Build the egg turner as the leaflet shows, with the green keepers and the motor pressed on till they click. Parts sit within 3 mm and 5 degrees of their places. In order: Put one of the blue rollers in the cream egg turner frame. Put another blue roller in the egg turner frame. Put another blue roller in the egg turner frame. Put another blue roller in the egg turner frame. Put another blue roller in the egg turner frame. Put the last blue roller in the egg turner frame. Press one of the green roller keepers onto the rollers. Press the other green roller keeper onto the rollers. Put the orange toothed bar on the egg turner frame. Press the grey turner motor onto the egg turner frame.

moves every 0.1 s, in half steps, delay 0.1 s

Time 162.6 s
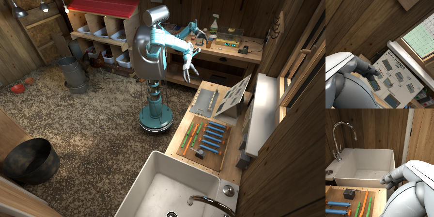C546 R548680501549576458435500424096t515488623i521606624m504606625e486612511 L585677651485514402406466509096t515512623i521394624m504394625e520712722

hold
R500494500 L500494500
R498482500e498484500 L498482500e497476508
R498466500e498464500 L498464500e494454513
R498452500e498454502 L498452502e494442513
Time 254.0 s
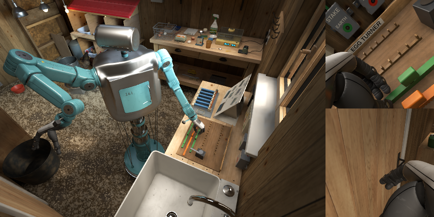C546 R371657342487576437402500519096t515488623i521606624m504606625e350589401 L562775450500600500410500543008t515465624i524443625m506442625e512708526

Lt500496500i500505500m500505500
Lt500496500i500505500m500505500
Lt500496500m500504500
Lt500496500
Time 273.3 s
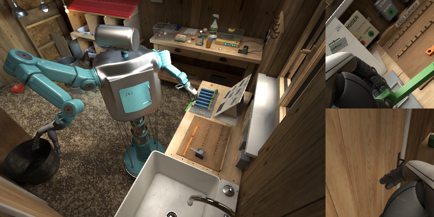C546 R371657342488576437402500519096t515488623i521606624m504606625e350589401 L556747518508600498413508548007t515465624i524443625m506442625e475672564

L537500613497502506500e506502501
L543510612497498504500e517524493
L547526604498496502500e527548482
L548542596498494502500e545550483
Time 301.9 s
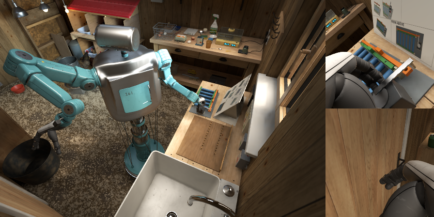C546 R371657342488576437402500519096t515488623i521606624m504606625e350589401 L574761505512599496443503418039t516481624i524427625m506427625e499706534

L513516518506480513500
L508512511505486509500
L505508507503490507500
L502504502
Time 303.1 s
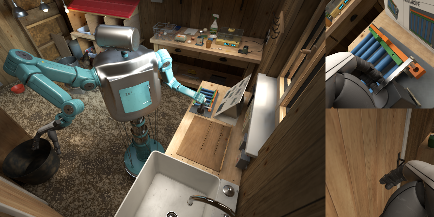C546 R371657342487576437402500519096t515488623i521606624m504606625e350589401 L577766510500600501458501409039t516481624i524427625m506427625e506709527

L502508500
L500508500
L500510500
L500510500
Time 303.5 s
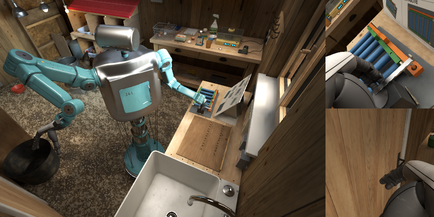C546 R371657342487576437402500519096t515488623i521606624m504606625e350589401 L578768510500600501458501409039t516481624i524427625m506427625e506709526

L500506500t500482496
hold
hold
L500506500t501477495i499511498m500511497
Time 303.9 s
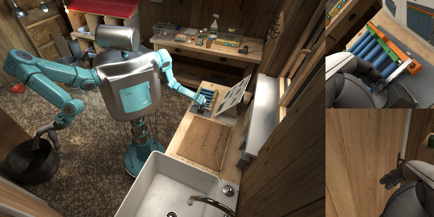C546 R371657342487576437402500519096t515488623i521606624m504606625e350589401 L578770510500600501458501409039t515481624i524427625m506427625e506709526

L500512500t503464489i498518496m500517494
L498518500t504459485i498521494m500520492
L498522500t504458484i498521494
L498526500i498521494
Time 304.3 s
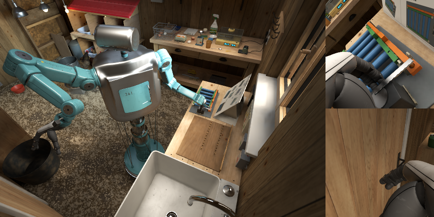C546 R370657342488576437402500519096t515488623i521606624m504606625e350588401 L578770510501600501458501409037t515481624i524428625m506428624e506709525

L496530501t505458484m499519493
hold
hold
L498528500
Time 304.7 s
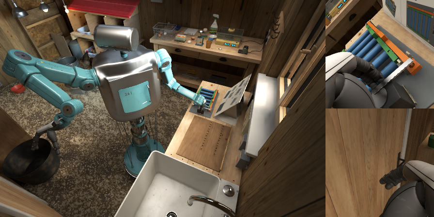C546 R370657342488576437402500519096t515488623i521606624m504606625e350589401 L578771510501600501458501409037t515480624i524428625m506428624e506710525

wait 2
L498536500
L498544500
hold
L496538499
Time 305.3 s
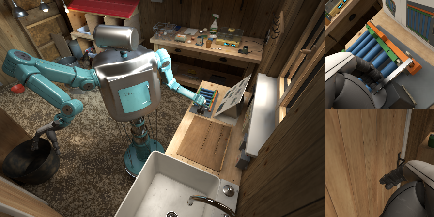C546 R370657342488577437402500519096t515488623i521606624m504606625e350589401 L578771510502600501458501409037t514481624i524429625m506429623e506710525

L496522499
L496506499
L498500500e501496506
L498496500e503496507
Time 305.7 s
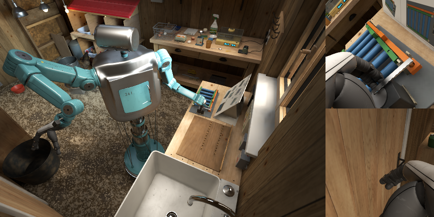C546 R371657342488576437402500519096t515488623i521606624m504606625e350589401 L578771510500600501458501409037t515481624i524429625m506429624e505710525

L498494500
L498492500
hold
L500492500
hold
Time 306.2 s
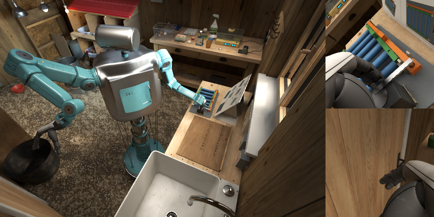C546 R371657342487576437402500519096t515488623i521606624m504606625e350589401 L577770510500600501458501409037t515481624i525428625m507428624e506709526

hold
L500496498
L500500500t503467490i497517496m499515495
L500500500t501488498i499506499m500505499
Lt500501500i500499500m500499500
Lt500501500i501499500m500499500
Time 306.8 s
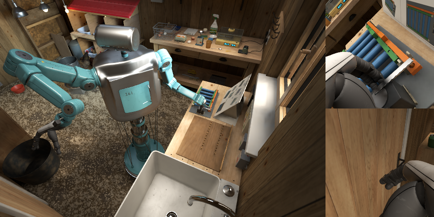C546 R371657342487576437402500519096t515488623i521606624m504606625e350588401 L577770510500600501458501409039t515482624i524428625m507428624e506709526

Lt500501500i500498500m500498500
Lt500501500i500498500m500498500
Lt500505499i500494500m500494500
Lt500510499i500490500m500489500
Lt500507500i499492500m500492501
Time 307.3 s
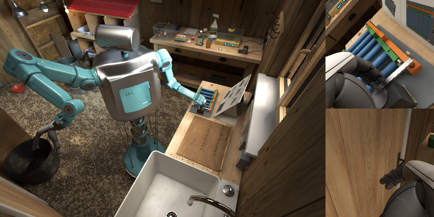C546 R371657342487576437402500519096t515488623i521606624m504606625e350589401 L577770510500600501458501409048t515486624i525423625m507422625e506709526

Lt500503501i499496500m500496501
hold
Lt500498500
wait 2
L500478500
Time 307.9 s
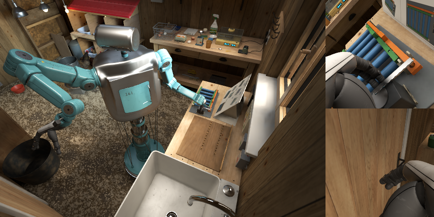C546 R371657342487576437402500519096t515488623i521606624m504606625e350589401 L577770510500600501458501409058t515490624i524417625m507416626e506709526

L500454500
L496436501
L489430506
L474424512e487488532
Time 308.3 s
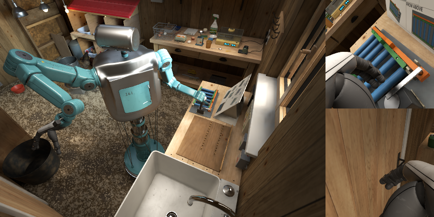C546 R371657342487576437402500519096t515488623i521606624m504606625e350589401 L577760510500600501458500409058t515490624i524417625m507416626e505709528

L458422520e478484539
L450420525e468482540
L445424526e466484535
L454438521e466490521
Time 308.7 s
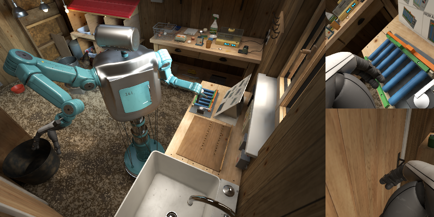C546 R371657342487576437402500519096t515488623i521606624m504606625e350588401 L568743515500600500458501409058t515490624i524417625m507416626e500706535

L467456515e455514477
L482476509e463520464
L491494503e483512479
hold
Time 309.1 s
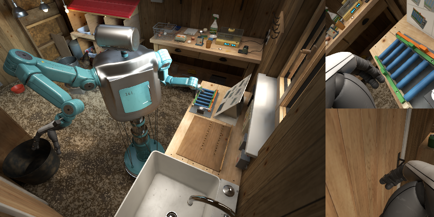C546 R371657342487576437402500519096t515488623i521606624m504606625e350588401 L561735517500600500458500409058t515490624i524417625m507416626e492707533

hold
hold
hold
hold
